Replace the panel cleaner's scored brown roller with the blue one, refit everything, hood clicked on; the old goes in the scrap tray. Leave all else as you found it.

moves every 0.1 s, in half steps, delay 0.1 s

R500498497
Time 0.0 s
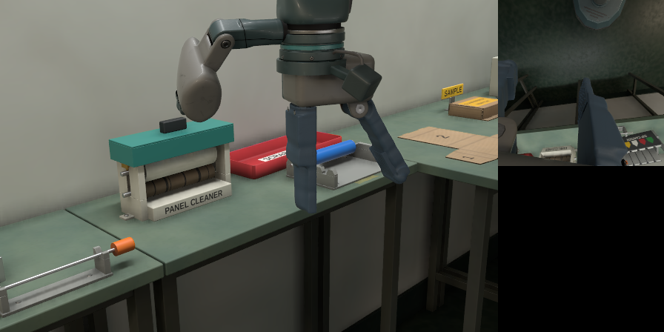C517 R514559391500600500405500469090e534448310

R500488492501500501500
R500474483504500502500
R502456470510500502500
R500438459513500505500
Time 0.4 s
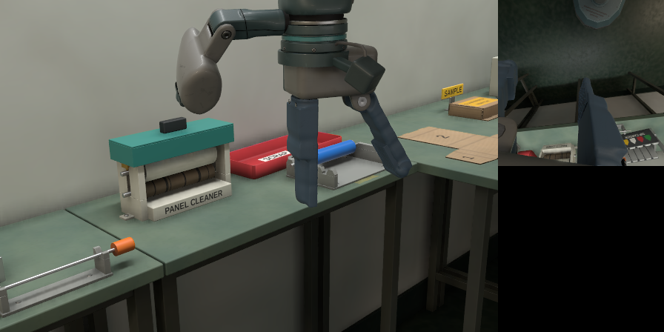C517 R514556389500600502405500469090e535446307

R500428453514502506500
R501426452514502506500
R501438460511500503500
R501452472508500503500
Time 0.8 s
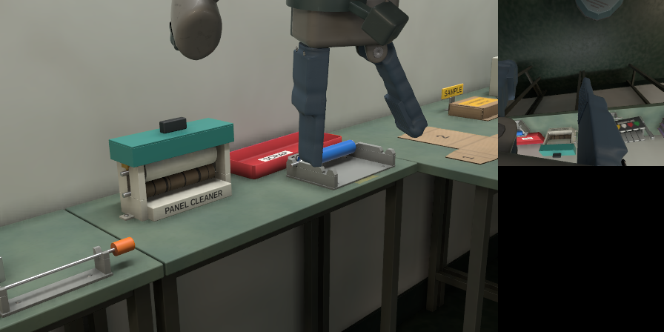C517 R514541380496599513405500470090e539440289

R500472483504500502500
R500488492
hold
hold
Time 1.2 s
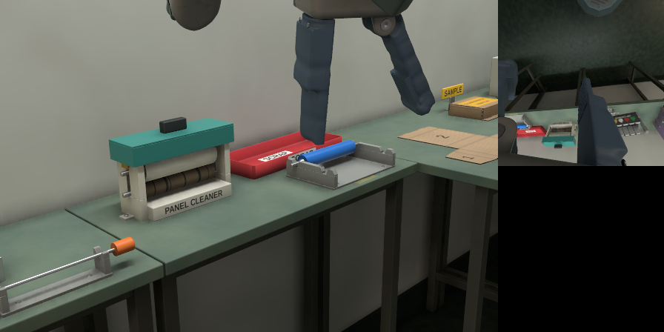C517 R514536377495599516405500470090e541439280

hold
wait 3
R502496496
hold
R502496496
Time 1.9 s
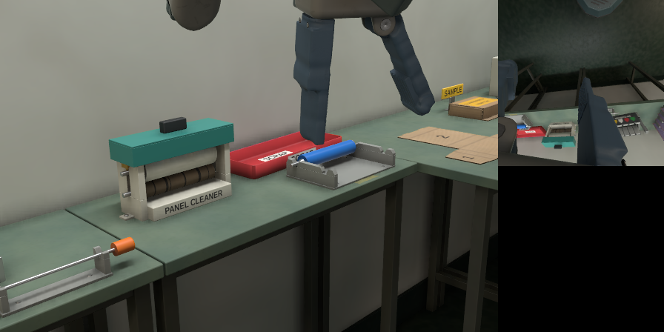C517 R514536377495599516405500470090e541439280

hold
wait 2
B502498501
B506494503
B511490505
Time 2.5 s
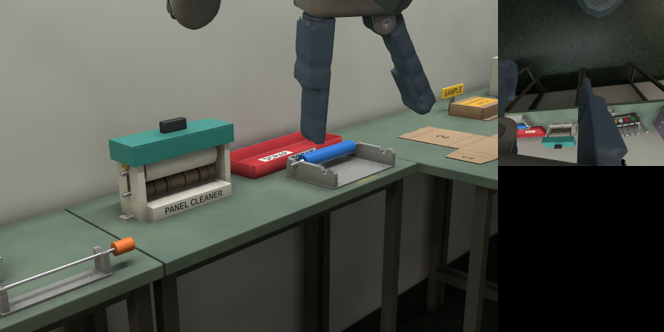C517 R514536376495599516405500470090e541439280

B515486506
B519482508
B523478510
B527474512
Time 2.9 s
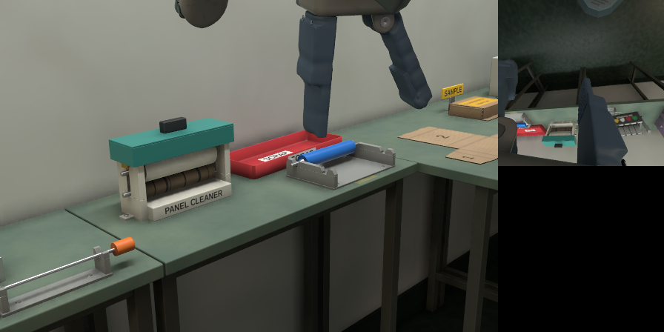C517 R516536384495599516405500468090e545439288

B530471513
B534468514
B537465516
B540462518
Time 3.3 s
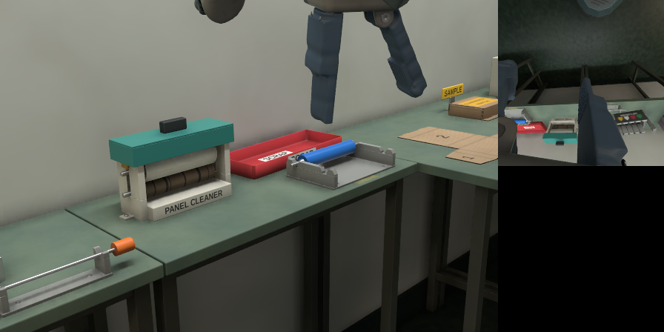C517 R519536398494599516406500465090e551439304

B543460519
B546457519
B548455520
B549453521
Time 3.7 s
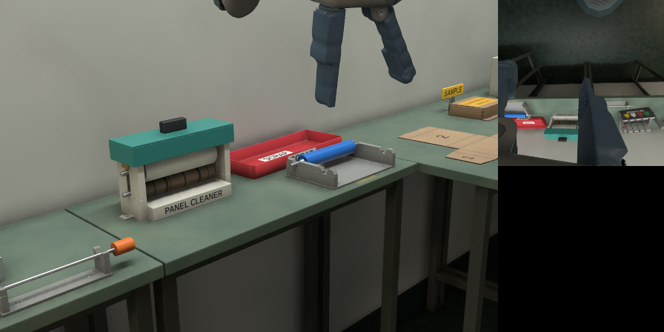C517 R522536416493599515408500460090e560439327

B551452522
B553451523
B554450523
B554450523
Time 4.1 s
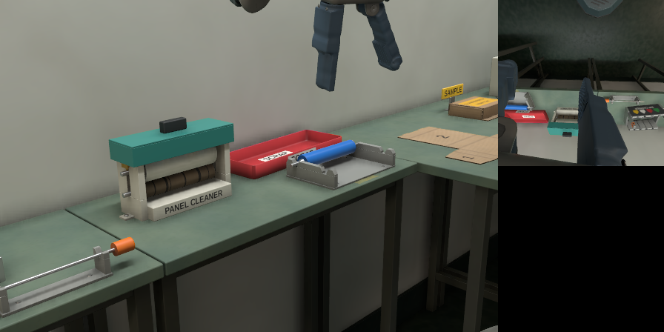C517 R525536441492599515411500454090e568439355

B554450523
B555450524
B554450524
B553450523
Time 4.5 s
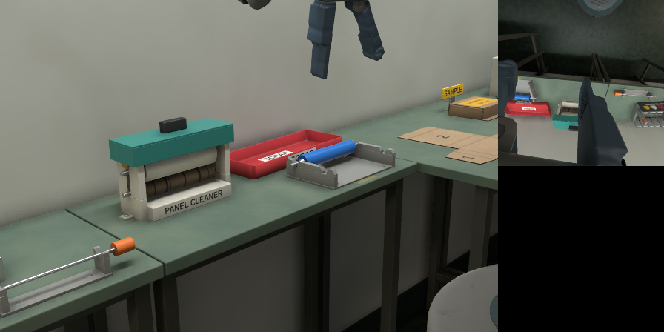C517 R526536472491599514415500447090e575439385

B552451522
B551453521
B549454521
B547456520
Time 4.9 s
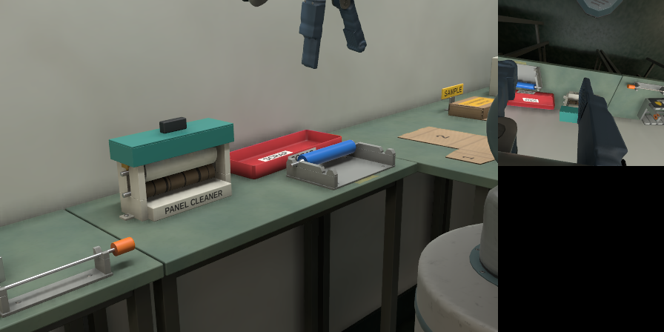C517 R525536499490599513419500442090e580439415

B544458519
B541461518
B539464517
B536467515
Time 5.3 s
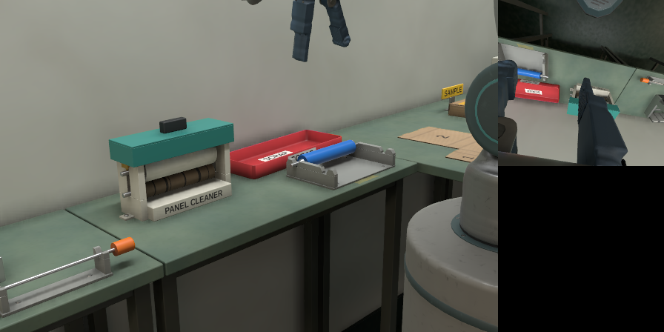C517 R522536521489599513422500437090e582439441

B532470514
B528473513
B525476511
B521480509
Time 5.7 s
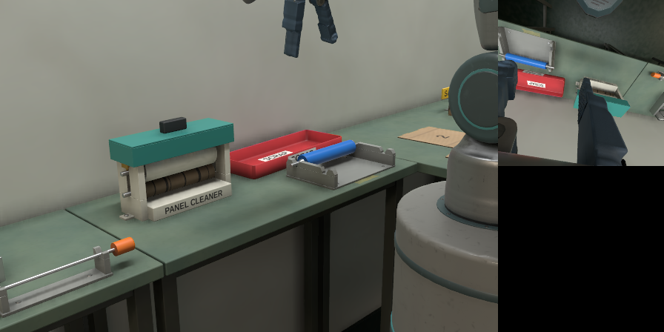C517 R519536537489599512425500434090e583439460

B517484507
B513488505
B508492504
B504496502
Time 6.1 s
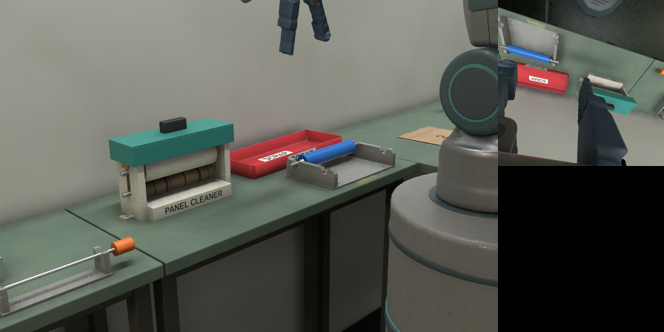C517 R518536546489599512427500432090e583439470

hold
hold
hold
hold
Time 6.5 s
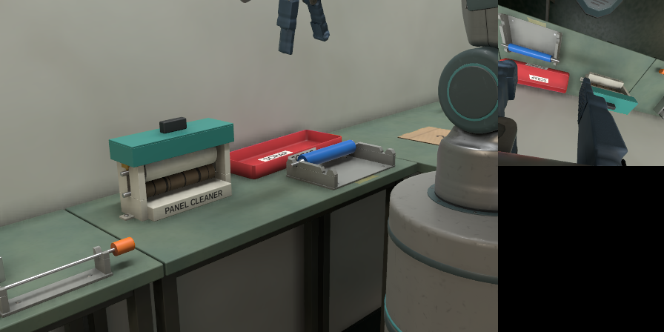C517 R518536547489599512427500432090e583439472

hold
hold
R492502497500492500500
R479506498500482497500
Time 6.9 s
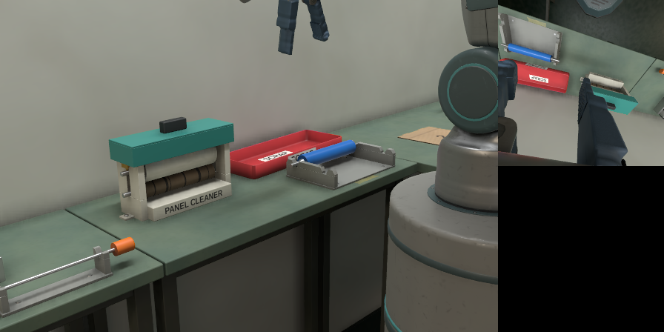C517 R517536547489599512427500431090e583439472

R468510498500472497500
R459512497500466497500
R455514496500464497500
R453514494502462496500
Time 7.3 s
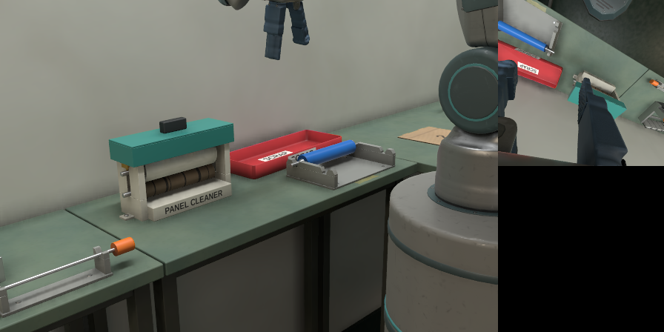C517 R511539547489599510441501419090e579440476

R455514496500462494500
R455514496499462496500
R456514497500464497500
R456514497500464497500
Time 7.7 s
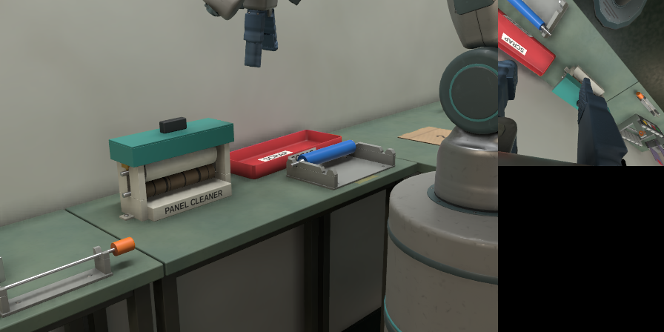C517 R499543546491599506470503405090e571442482

R456512497500462497500
R455514496500462497500
R456514495500464497500
R458514496500464497500
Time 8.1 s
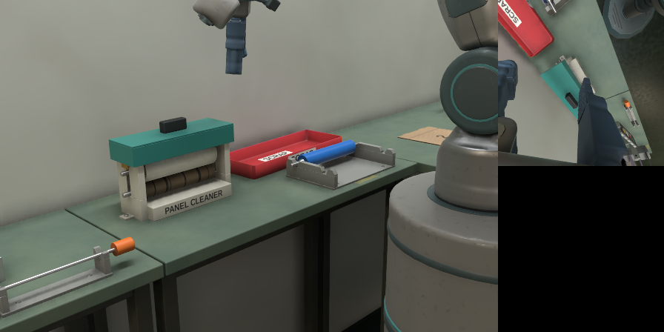C517 R490546546492600504494504400090e563445487

R456514497500464497500
R455514499499462496500
R456514497499462496500
R456514497500464497500
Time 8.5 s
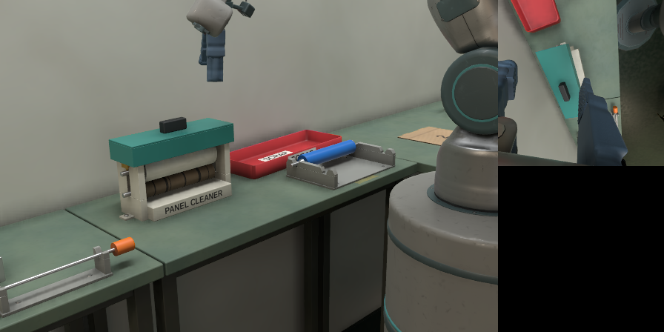C517 R480549546494600502523503403090e554449491

R456514497500464497500
R458514496502462496500
R458514499502462496500
R459512497500464497500
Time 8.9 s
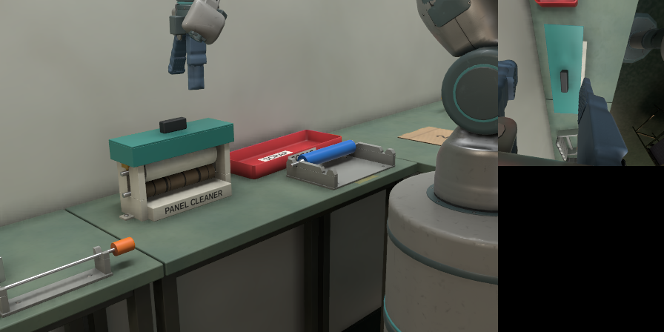C517 R469553545498600500552501415090e545454495

R466510499500472497500
R476508498501480499500
R489502497500488500500
R499498499
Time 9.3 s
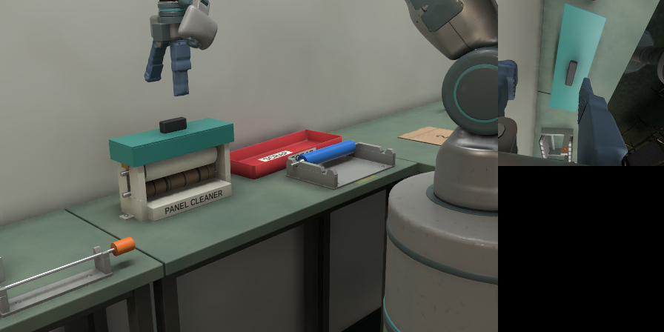C517 R462556545500600500568500427090e538459497

hold
hold
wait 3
R504496502
hold
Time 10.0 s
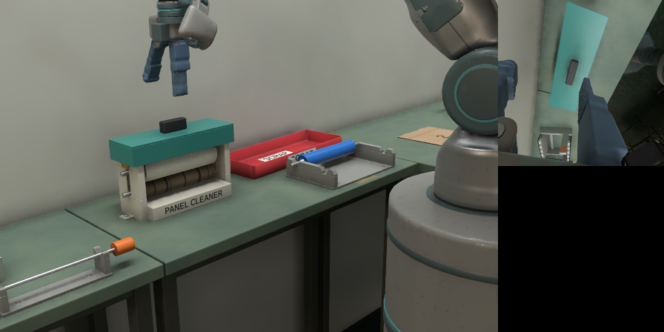C517 R462556545500600500568500427090e538460497

hold
hold
R500516500500500500460
R496538504500500500460
